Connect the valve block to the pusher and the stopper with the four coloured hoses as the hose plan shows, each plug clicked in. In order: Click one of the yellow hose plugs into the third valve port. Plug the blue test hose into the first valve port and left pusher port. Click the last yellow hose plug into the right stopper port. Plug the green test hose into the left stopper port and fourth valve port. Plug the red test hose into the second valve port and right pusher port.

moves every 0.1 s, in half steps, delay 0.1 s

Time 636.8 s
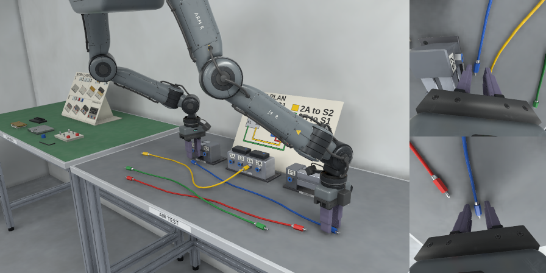C518 R580651484500600500581500559032e508542479 L484646620499600500415499448028e408546601

R500506500 L500526500
R500504500 L501512502502500499500
hold
hold
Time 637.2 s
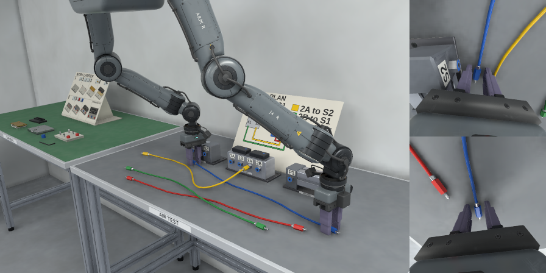C518 R580652484500600500581500559032e509542480 L484652621500600500415500448028e412546603

R500500500499502498469 L499500498500500500472
hold
R498500501500500500500
hold
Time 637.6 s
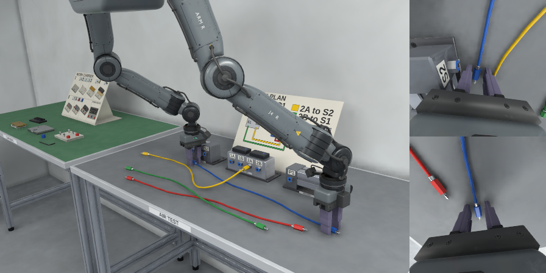C518 R580652484500600500581500558032e509542480 L483652621500600501415500448028e412546603

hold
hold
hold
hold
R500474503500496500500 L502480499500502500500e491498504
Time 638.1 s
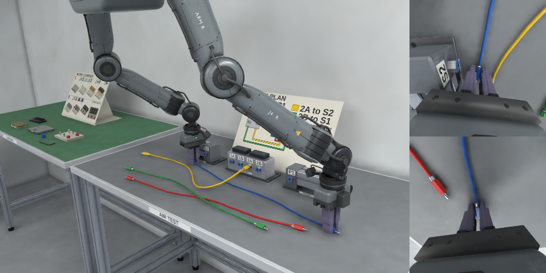C518 R580652484500600500581500558014e509542480 L483652621500600501415500448014e412546603

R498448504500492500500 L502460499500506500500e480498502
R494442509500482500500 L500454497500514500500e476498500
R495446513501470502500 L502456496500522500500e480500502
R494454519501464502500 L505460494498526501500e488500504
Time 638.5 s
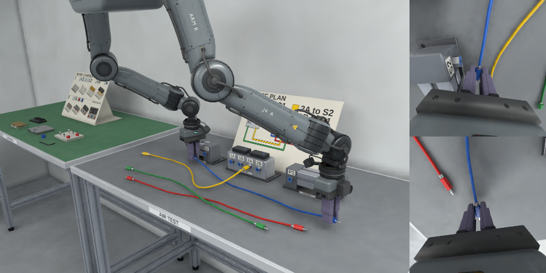C518 R580643485501600500577500564015e502544478 L484645620500600501412500453015e408545603

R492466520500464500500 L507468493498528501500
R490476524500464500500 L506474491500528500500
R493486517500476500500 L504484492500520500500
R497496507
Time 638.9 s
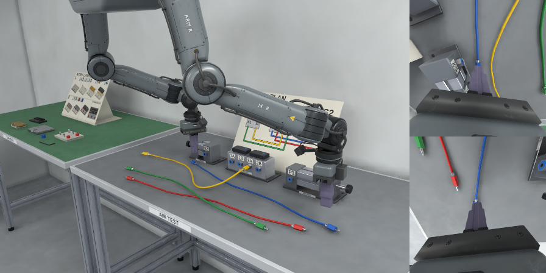C518 R578635489501600500556500583000e498544477 L485638618500600501404500472000e405545604

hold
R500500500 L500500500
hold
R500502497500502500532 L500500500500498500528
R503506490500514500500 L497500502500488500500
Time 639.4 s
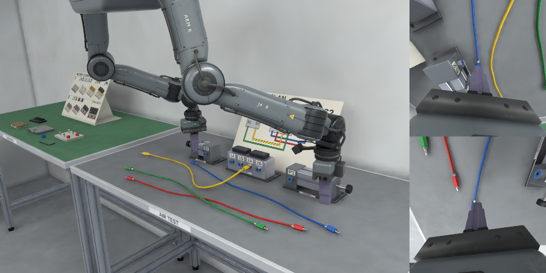C518 R578634490501600500553500585000e497544477 L485637618500600500403500475000e405545604

R506510484500528500500 L493500507500478500500
R506512481500534500500 L494500509500474500500
R506512481500536500500 L494500509500472500500
R508510480500534500500 L496500508500472500500
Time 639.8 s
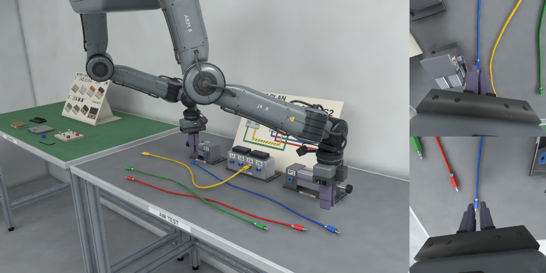C518 R579636487500600500567500574022e498545478 L484637619500600500407500462015e405546602

R507510483500530500500 L495500506500476500500
R502506489500518500500 L496500505500486500500
R500502497
hold
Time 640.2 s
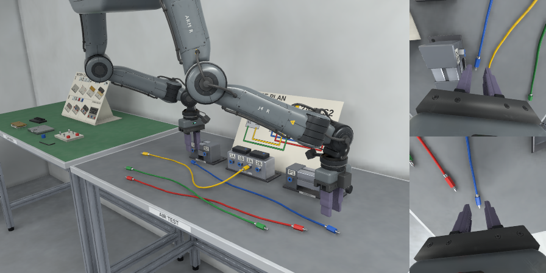C518 R580638484500600500581500558032e499545479 L483637621500600500415500447028e404546599

R500500500
R500504500 L500504500500500500504
R500524500 L502524499500502500500
R501542502500502500500 L503546498499504498500
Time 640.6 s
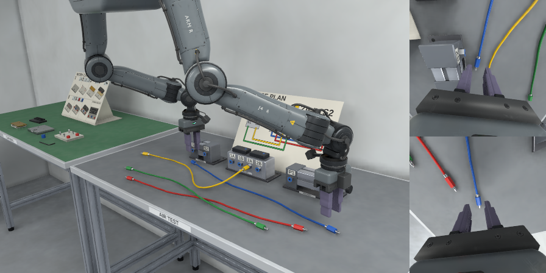C518 R580639484500600500581500558032e499544479 L483637621500600500415500447028e404546599

R503548500 L502554499
R502546499 L500552500
R500538500500500500500 L502542499
R499526498 L502530499e518498514
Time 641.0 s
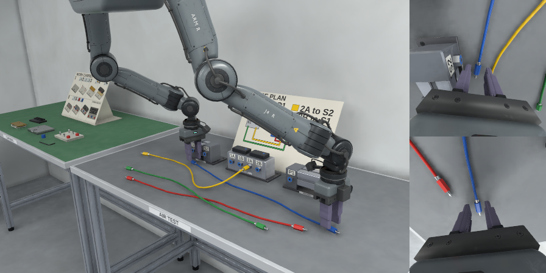C518 R580649484500600500582500558032e506543480 L484648620500600499414500449032e409546602

R500512500 L500516500e508498511
R498504501
R500500500
R500500500500500500468 L499500498500502500468
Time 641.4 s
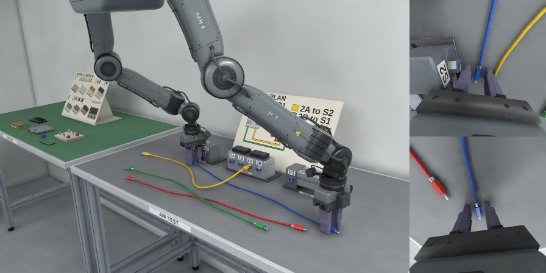C518 R580652484500600500582500557032e509542480 L484652621500600499414500449032e412546604

hold
L500500500
hold
hold
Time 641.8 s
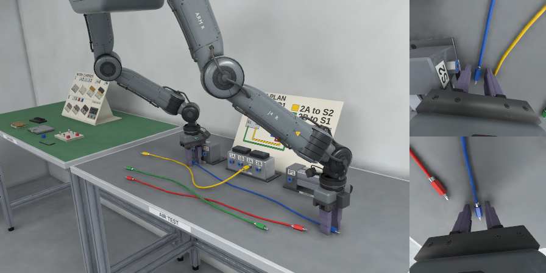C518 R580652484500600500582500557030e509542480 L484652620500600500414500449028e412546604

hold
hold
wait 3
R500472503500498500500 L500480500
R498446504500492500500 L502460499500504500500
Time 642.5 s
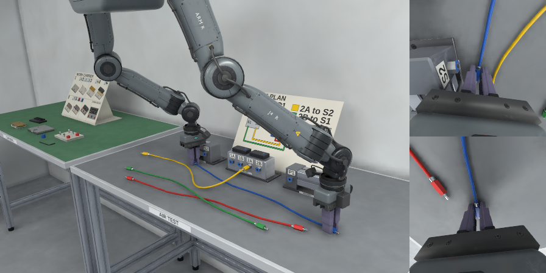C518 R580652484500600500582500557014e509542480 L484652620500600500414500449014e412546604

R493440507498480501500 L500452497501514502500
R495446513498470501500 L502454496500522500500
R495456521501464502500 L505460494500526500500
R491468521501464502500 L505468494500528500500
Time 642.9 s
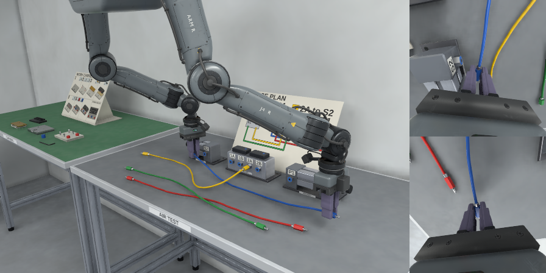C518 R580640486500600499573500568014e500544478 L484643620500600500409500458014e407546603

R491476521500464500500 L507474490500528500500
R490480527500464500500e495500489 L506476488500528500500
R489482530501464502500 L510476486500528500500
R489486530501464502500 L512480482500528500500
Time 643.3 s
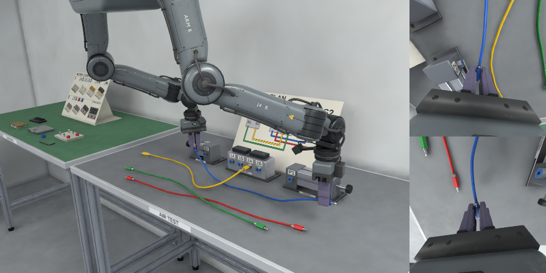C518 R577634491500600499552500586014e497545477 L485636618501600500402501478014e405545604

R489490533501464502500 L513482481500528500500
R489490533500464500500 L513486481498528501500
R489492533500464500500 L517488478498528501500
R487496534501464502500 L517490476500528500500e515498511
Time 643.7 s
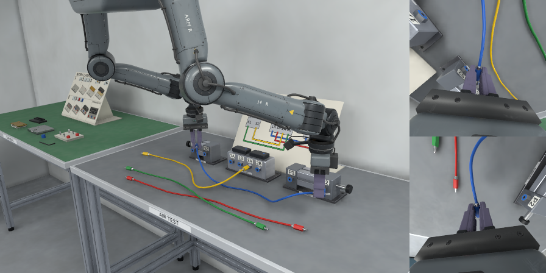C518 R575631498500600500526500597014e497544476 L488632614500600500400500500014e406545605

R487496534501466502500 L515492477500528500500e515498514
R490496534500466500500 L515494477500528500500
R489498533500464500500 L516496474500528500500
R489500533501464502500 L517498476500526500500
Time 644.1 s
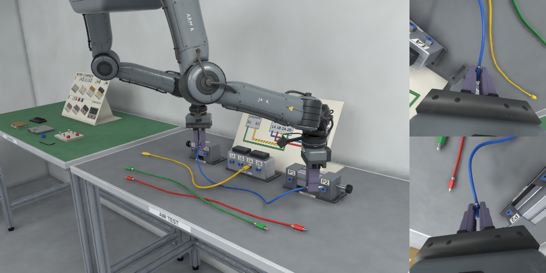C518 R572630505500600500499500600014e497544475 L492630609500600500402500521014e410545607

R488502535503464500500 L518500477498526501500
R488502535502464499500 L517502476497528500500
R489502533500464500500 L517502476499528498500
R490504534500464500500 L515504477500528500500
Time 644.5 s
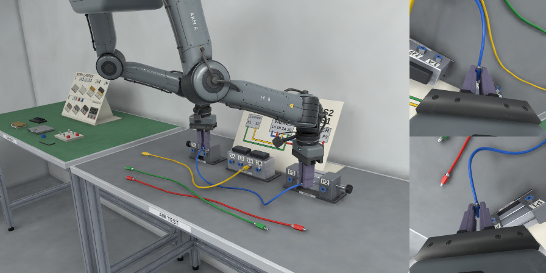C518 R570631513500600500471500596014e499544474 L496630603500600500409501541014e414545608

R490506534500466500500 L519504479500528500500
R490506534500466500500 L518508477500528500500
R489508537501464502500 L520510476500526500500
R488512543501466502500 L521514475500522500500
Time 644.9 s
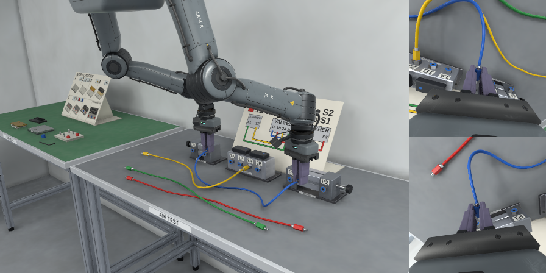C518 R567632520500600500447500585014e503543475 L499631598500600500420500560014e420544610

R490514544500474500500 L522516479500516500500
R492518537500482500500 L518516484500510500500
R496518530 L513514491
R498514518500498500500 L509512496
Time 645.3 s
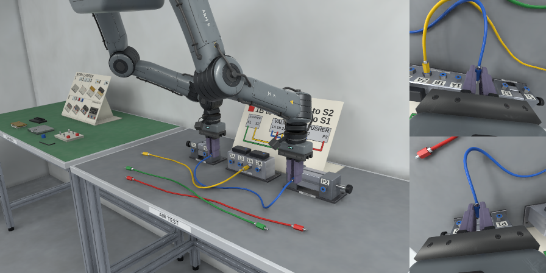C518 R565635529500600500430500572014e508542478 L504635594500600500429500570014e426543610

R498508511 L503508498
L502504499
hold
R500500500
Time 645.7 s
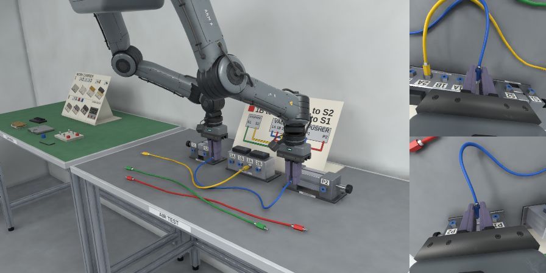C518 R565637532500600500430500571014e509542480 L505637593500600500429500570014e429543610

hold
hold
R486502515500498500500 L514500485500502500500
R471504528 L526504471
R469512532 L532512470500502500500
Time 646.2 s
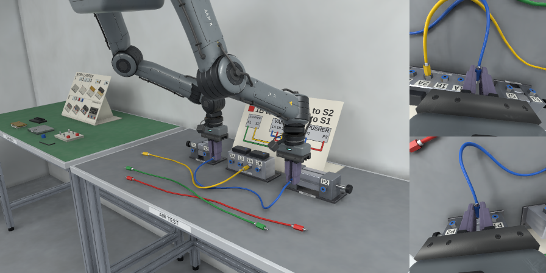C518 R564637533500600500429500571014e509542480 L506637592500600500429500571014e430543609

R476520529 L527520476498502501500
R489522525 L522520487
R500520517 L516518498
R505512511 L510512507
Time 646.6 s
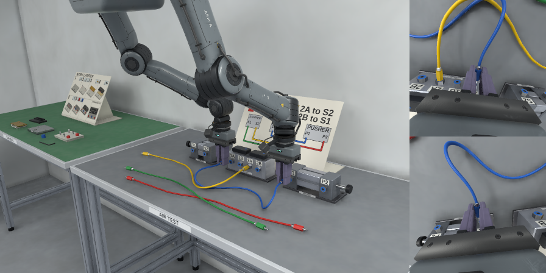C518 R559641540500600500429500570014e508543483 L512641587499600499430500571014e439542605

R509504509 L509506509
R510500510 L509500509e515494507
R510498510 L511498509
R511496512 L514498512
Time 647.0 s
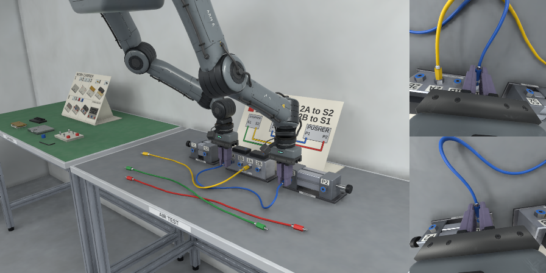C518 R561643542499600500429500570014e510542486 L514642588500600499430500572014e442540606

R515496514 L518494514
R515494514
L514494512
L510494507
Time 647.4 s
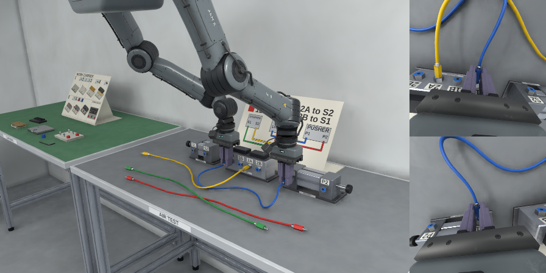C518 R562643543499600499429500570014e512542488 L515642589499600499430500572014e444539606

hold
R510496510 L511494509
R513496515 L515494514
R519496521503500498500 L521494519504500495500
R525494524504500495500 L527494525
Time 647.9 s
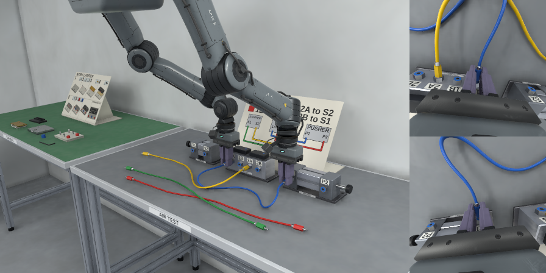C518 R562643543499600499429500570014e512541489 L515642589498600498430500572014e445539606

R528492529 L531492530
R529492531 L531490530
hold
R516494518 L519492516
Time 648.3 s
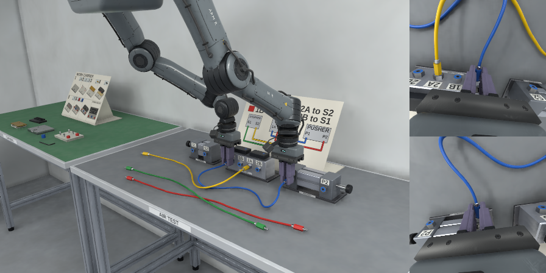C518 R563643544499600498429501570014e513541491 L517643590499600498431500572014e446538606

R507496510505500497500 L510496507503498498500
R502498503 L504498502
R496500498503500500500 L499498498
L498500497
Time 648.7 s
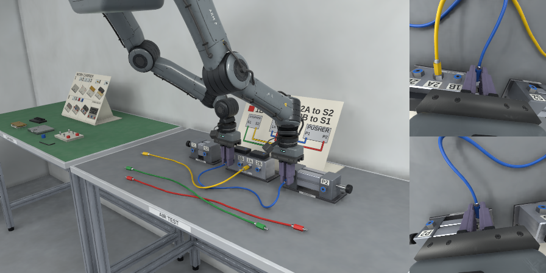C518 R563643544500600499429501570014e512542489 L517643590499600499430500571014e445539606

hold
hold
R498500501500498500518 L499498498500500500518
R501500502 L500498500
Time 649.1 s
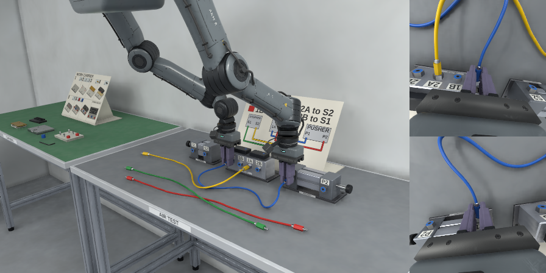C518 R563643544500600500429500570014e512542489 L517643590500600500430500571014e445539606

R500500503500500500500
hold
L500500500
R500500500
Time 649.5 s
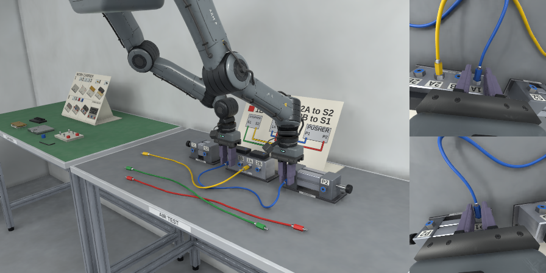C518 R563643544500600499429500570028e512541489 L517642590500600500430500572032e445539606

hold
R500496497 L500494500
R498478497 L493474505
R494460492500502500500 L480456514
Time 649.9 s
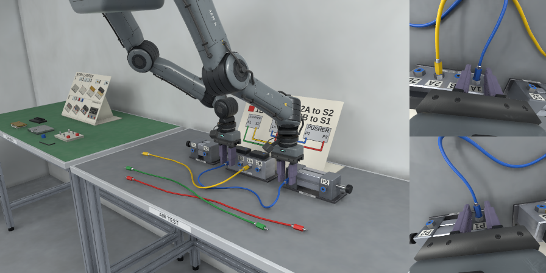C518 R563642544500600500429500570032e512542489 L517641590500600500430500571032e444539606

R487454478500510500500 L457454533500494500500
R479458463500520500500 L436460548500486500500
R475472461500526500500 L427474552498478501500e415514519
R477486465500530500500 L431486551498468501500
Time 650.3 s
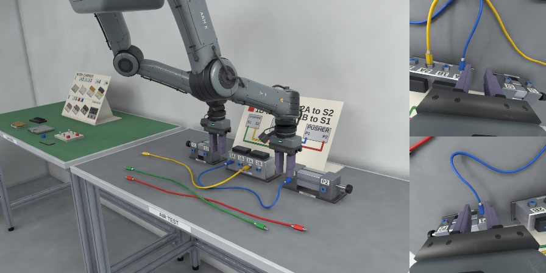C518 R559632538500600500436500577032e504544482 L506632598500600500425500566032e430543610

R482492468500530500500e466504480 L442492546500464500500
R482494468500530500500 L448496537501464502500
R485496469500530500500 L454500535501464502500
R485498472500532500500 L454500535500464500500
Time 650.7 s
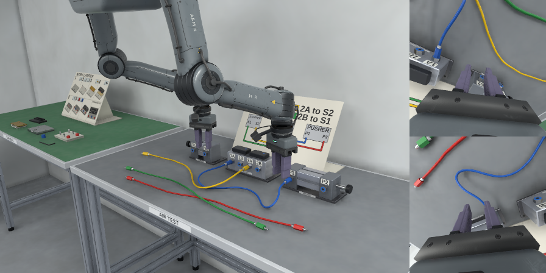C518 R555630531500600500455500590032e495545477 L494630607500600499410500544032e415544611

R483500473500532500500 L451500538500464500500
R480500472500530500500 L451500535500464500500
R484500470500530500500 L453500534500464500500
R484502470498530501500 L454502535503464500500
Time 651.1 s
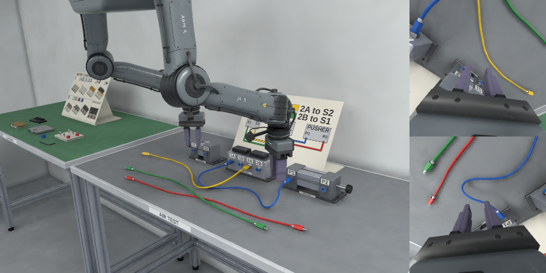C518 R551630525500600500478500598032e487545475 L483630615500600499402500518032e404545608

R483502473500530500500 L454502535503464500500e461494493
R483502473500530500500 L452502536500464500500e463494489
R482502471500530500500 L453504534500464500500
R484504470499530498500 L454504532500464500500
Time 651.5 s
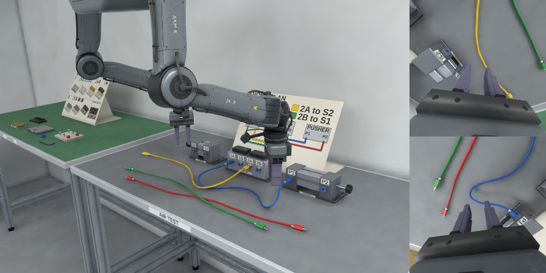C518 R548631519500600500501500600032e480545473 L472630623500600500401500490032e395543605

R482504471499530498500 L454504535500464500500
R485504472500530500500 L454504535500464500500
R483504473500530500500 L454504535500464500500
R482504471500530500500 L453504534500464500500
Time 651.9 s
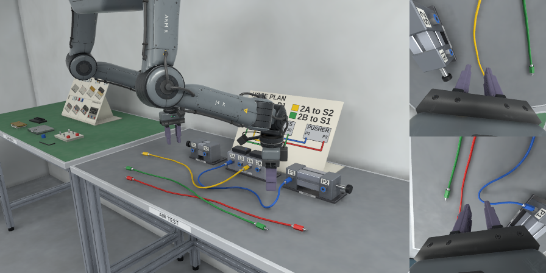C518 R544631512500600500524500597032e473544472 L462631631500600499407500463032e389543600

R482504471500530500500 L451504535501464502500e481496487
R485506472500530500500 L454506535501464502500
R484508474500530500500 L455506537502464499500
R485506472500532500500 L453508534500464500500
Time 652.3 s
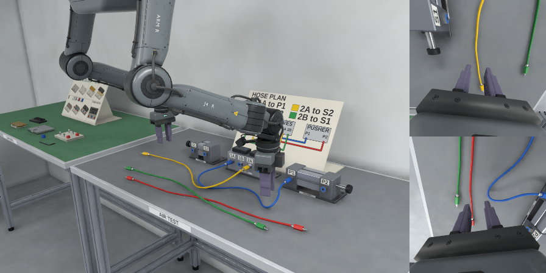C518 R540633506500600500546500589032e466543472 L452632639500600500421500439032e386542596

R481508469500532500500 L446510538501464502500
R482510468499530498500 L444510542500466500500
R480512465499526498500 L443512541500474500500
R479514463500520500500e479492495 L448514537501482502500e490496510
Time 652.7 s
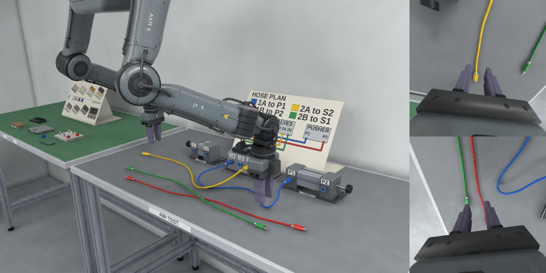C518 R536635499500600500566500575032e460542473 L440635647500600499440500420032e385542592

R481516469500512500500 L457512533503490500500e489494515
R485514476500506500500 L467512526500494500500e492496513
R491512484 L478512518500498500500
R496510491 L486508512
